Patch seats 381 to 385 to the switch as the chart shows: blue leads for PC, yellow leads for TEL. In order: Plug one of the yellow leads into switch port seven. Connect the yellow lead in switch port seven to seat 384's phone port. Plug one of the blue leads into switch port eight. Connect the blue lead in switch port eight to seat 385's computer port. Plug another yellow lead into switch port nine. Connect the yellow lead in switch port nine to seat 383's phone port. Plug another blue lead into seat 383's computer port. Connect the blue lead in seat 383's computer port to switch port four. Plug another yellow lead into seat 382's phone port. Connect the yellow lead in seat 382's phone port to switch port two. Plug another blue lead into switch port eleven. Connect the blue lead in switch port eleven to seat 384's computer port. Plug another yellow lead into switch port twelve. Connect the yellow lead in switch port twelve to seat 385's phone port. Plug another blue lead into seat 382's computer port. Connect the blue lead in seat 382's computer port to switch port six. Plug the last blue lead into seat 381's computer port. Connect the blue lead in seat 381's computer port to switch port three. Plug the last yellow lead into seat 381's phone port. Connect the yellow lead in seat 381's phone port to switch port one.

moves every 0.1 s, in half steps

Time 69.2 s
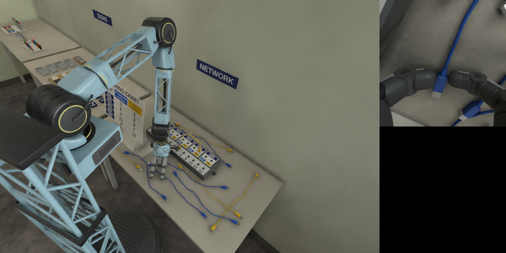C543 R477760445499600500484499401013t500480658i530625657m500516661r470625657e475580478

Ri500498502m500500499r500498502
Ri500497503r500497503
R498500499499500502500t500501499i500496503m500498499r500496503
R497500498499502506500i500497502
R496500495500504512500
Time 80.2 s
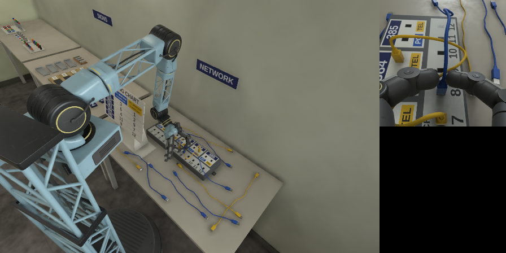C543 R511739453560551439429499430006t500484658i530624658m500513660r470625657e481590476

R499500502t500504500m500495500
Rt500504500m500495500
Rt500504500m500495500
Rt500500499m500497499
Rt500504497i500499500m500493496r500498502
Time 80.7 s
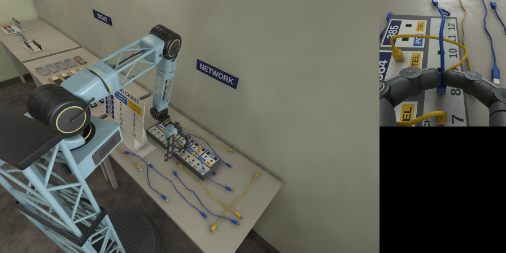C543 R510739453560551439429499430002t500485659i530624658m500510661r470625657e481590476

Rt500508495i500496503m500488492r500493506
Ri500492507m500488493
Rt500506497i500492506m500490495r500492506
Ri500494504r500492506
R501500498t500506497i500495504r500492506
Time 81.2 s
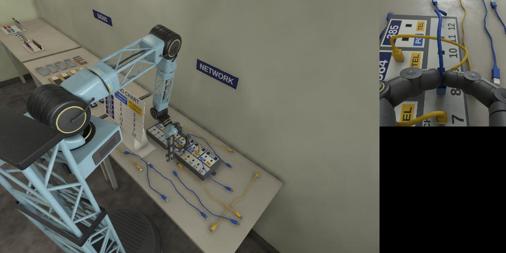C543 R510739453560551439429499430000t500487658i530611668m500509660r470614665e481590476

Ri500493505r500492505
Ri500492505m500489494r500492505
Ri500497502r500492505
Rt500507496r500492505
R498502499i500499500m500488493r500492505
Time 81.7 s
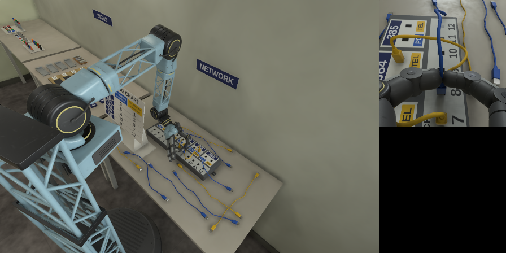C543 R511739453560551439429499430000t500487658i530606671m500509660r470603673e481590476

R500508500i500499500r500493504
R500514500i500498501
R501518498t500509495i500496502m500486492r500498501
R501520498t500510495i500495502m500484491r500499500
R503520499t500511494i500496502m500483490
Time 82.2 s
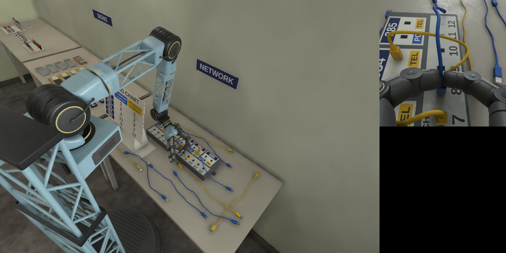C543 R511741453560551439429500430000t500487657i530600674m500509659r470597676e481592477

R501522498500500500500i500496502m500481489r500499500
Rt500511494i500496502r500498501
Rm500481490
hold
R500518500
R500516500
R499510502
